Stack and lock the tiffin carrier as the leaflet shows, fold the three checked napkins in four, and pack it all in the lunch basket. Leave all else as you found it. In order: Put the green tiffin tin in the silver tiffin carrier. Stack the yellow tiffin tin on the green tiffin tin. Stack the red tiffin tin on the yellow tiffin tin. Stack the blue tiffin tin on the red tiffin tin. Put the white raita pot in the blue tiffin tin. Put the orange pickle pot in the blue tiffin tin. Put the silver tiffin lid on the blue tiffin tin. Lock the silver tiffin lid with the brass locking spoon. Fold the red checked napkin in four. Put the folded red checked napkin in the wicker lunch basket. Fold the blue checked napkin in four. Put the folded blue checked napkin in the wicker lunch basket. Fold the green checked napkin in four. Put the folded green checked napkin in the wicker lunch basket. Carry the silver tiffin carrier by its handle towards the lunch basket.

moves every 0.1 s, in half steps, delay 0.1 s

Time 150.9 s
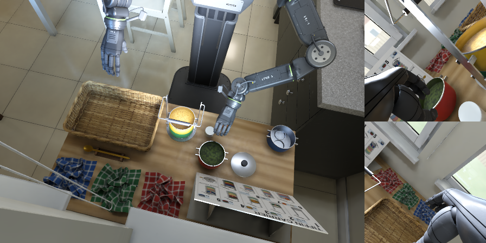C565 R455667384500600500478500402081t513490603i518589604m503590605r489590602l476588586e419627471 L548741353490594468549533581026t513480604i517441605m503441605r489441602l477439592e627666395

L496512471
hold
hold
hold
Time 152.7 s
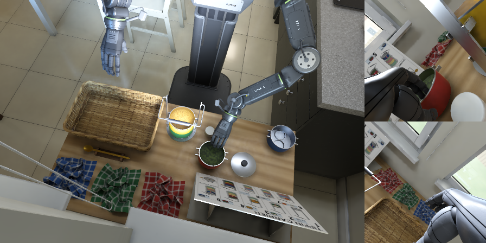C565 R455668384500600500478500402081t513490603i518589604m503590605r489590602l476588586e419627471 L547755346489594468549533581026t513480604i517441605m503441605r489441602l477439592e620675396

hold
hold
Lt500496500i500505500m500505500r500505500l500505500
hold
Li500505500m500505500r500505500l500505500
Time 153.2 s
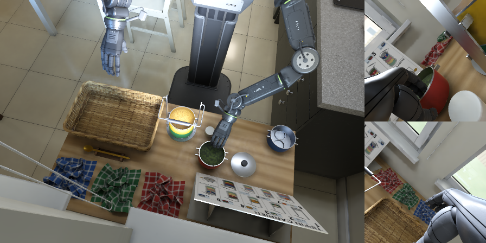C565 R455667384500600500478500402081t513490603i518589604m503590605r489590602l476588586e419627471 L547756346489594468549533581022t513478604i517444605m503444605r489443602l477442592e620675396

Lt500497500i500505500m500505500r500505500l500505500
Lt500497500i500505500m500505500r500505500l500505500
Lt500497500i500506500m500505500r500505500l500505500
Lt500497500m500505500r500505500l501500500
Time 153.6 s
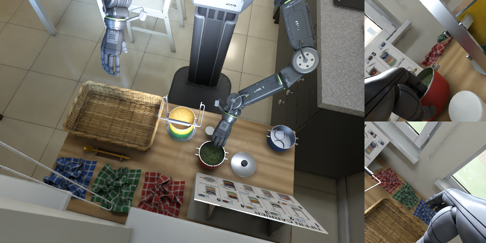C565 R455668384500600500478500402081t513490603i518589604m503590605r489590602l476588586e419627471 L546755346489594468549533580012t513474604i517449606m503450605r489449602l476447592e620675396

Lt500496501i500500499m500505500r500505500
Lm500505500r500506500
Lt500495500m500505500r500501500
Lt500493499
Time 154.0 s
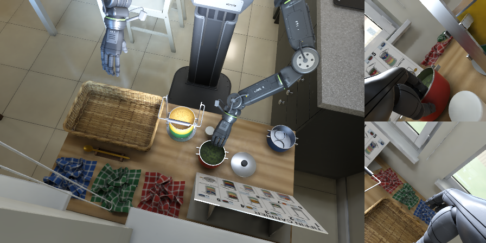C565 R455668384500600500478500402081t513490603i518589604m503590605r489590602l476588586e419627471 L546755346489594468549533580005t513471605i517450605m503456606r489454603l477447592e620675396

Lt500493499i500499500m500501499
Lt501492497i500502499m501504498r501502499
Lt503477489i500511496m501508495r501504498l500501500
Lt505466479i499518493m501513493r501506497l500502499
Lt505465476i499517492m501515491r501506497
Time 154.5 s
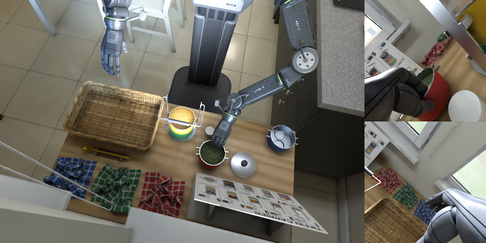C565 R455667384500600500478500402081t513490603i518589604m503590605r489590602l476588586e419627471 L547756346489594468549533580000t513466604i517452604m503456606r490454602l477447592e620675396

Lt504466477l500502500
Lt503467478i501518491
Lr500502499
Ll500502500
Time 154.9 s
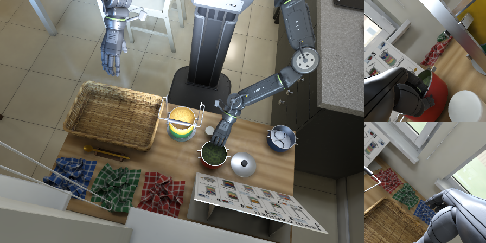C565 R455667384500600500478500402081t513490603i518589604m503590605r489590602l476588586e419627471 L547756346489594468549533581000t517463603i519452604m504458605r490457601l477450592e619675396

L502496501
L502492501
L502484501t500468478l500502500
L500476503
L502472504
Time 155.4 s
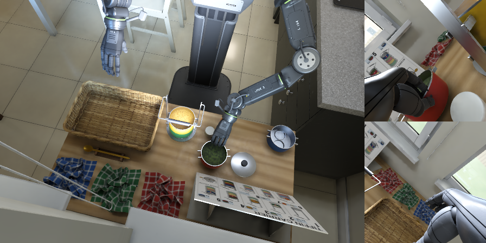C565 R455668384500600500478500402081t513490603i518589604m503590605r489590602l476588586e419627471 L547754346489594468549533581000t517463603i519452604m504458605r490457601l477452592e620674396

L503468503t499468479i498520490l501502499
L509462502
L516456500e521468494
L519452503
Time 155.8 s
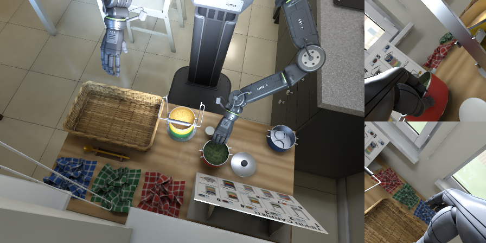C565 R455668384500600500478500402081t513490603i518589604m503590605r489590602l476588586e419627471 L547749346490594468549533581000t516463603i516452604m504458605r490457601l478454591e622671396

L521452502t498469480i501521489
L520456501
L517464501
L512474502
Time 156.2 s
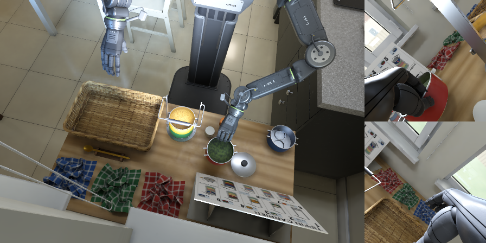C565 R455667384500600500478500402081t513490603i518589604m503590605r489590602l476588586e419627471 L551741346489594468549533581000t516463603i516452604m504458605r490457601l478454591e627666395

hold
L503492503t497469480r500501500l499500500
hold
hold
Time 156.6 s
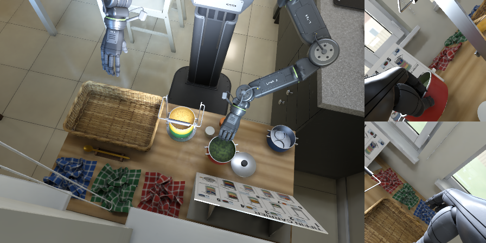C565 R455668384500600500478500402081t513490603i518589604m503590605r489590602l476588586e419627471 L552739346489594468549533581000t516463603i516452604m504458605r490457601l477454591e629664396

hold
L505480507497504500500t496469480i500521488r500502499l501501500
L508460512496506499500
L513432516494510500500e535454506
L515412523494512500500e542444509
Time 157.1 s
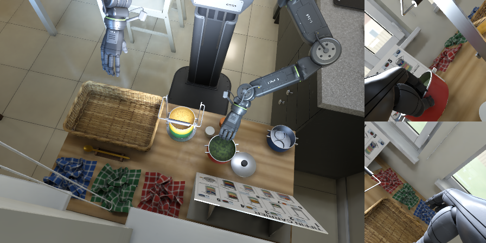C565 R455668384500600500478500402081t513490603i518589604m503590605r489590602l476588586e419627471 L552737347489594468551533580000t516463603i517452604m504458605r490457601l478453591e631662396

L518400525493514502500t495469480i499520489l501501500e548436514
L518396528492516501500
L518394528492516501500
L518394528494516500500
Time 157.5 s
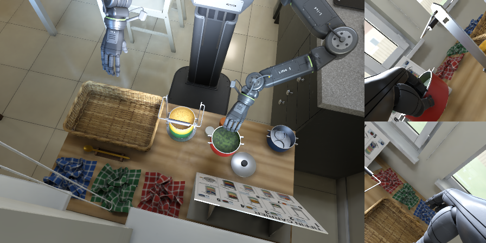C565 R455668384500600500478500402081t513490603i518589604m503590605r489590602l476588586e419627471 L555721351486593465557536574000t516463603i517452604m504458605r489457601l478453592e639652398

L516394527494516500500t494470481i499521489l501502499
Re501500496 L516394527494516500500e544440535
L512394529493516502500e540440536
L506396534493516502500
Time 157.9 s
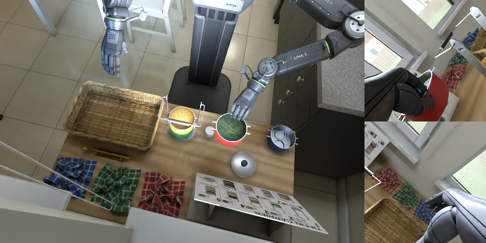C565 R455667384500600500478500402081t513490603i518589604m503590605r489590602l476588586e419627471 L558703355483592464563538567000t515463603i518452604m504458605r489457601l479454591e647642404

L488406539493516502500
L468418544494514500500
L446440546496510499500
L430460546
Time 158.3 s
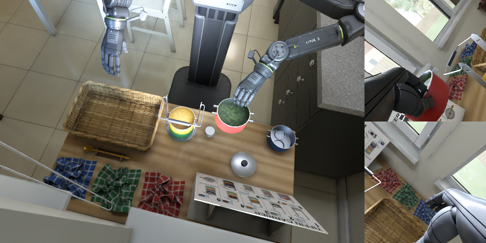C565 R455667384500600500478500402081t513490603i518589604m503590605r489590602l476588586e419627471 L556687361479590462569541560000t515464603i518452604m504458605r489456601l479453591e651634409

L421478544e435480447
L417490542e423486443
L414496543e416490442
L414498543e410496445
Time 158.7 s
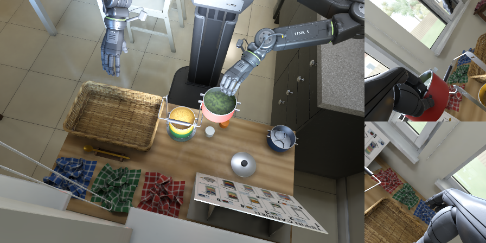C565 R455668384500600500478500402081t513490603i518589604m503590605r489590602l476588586e419627471 L543682368479590462570541558000t515464603i518452604m504458605r489456601l479453591e642630401

L417498542e405498451
L417500542e401500456
L417504542e400504460
L421510541e402512467
